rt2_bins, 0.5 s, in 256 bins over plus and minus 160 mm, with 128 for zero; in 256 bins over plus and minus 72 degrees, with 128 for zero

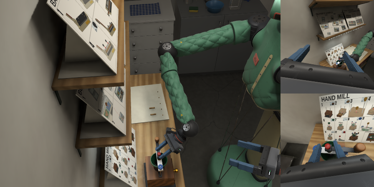R 742 305 243, 76 18 -62, 23 -97 0, 40. L 528 610 683, 82 -55 -16, -57 -74 -35, 110. Base. Camera 863 1073 1495, -4 -70 -72, -99 10 -5

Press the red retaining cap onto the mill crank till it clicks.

0 72 114 164 128 128 128 162 128 128 128 128 128 128 0 128 128 128
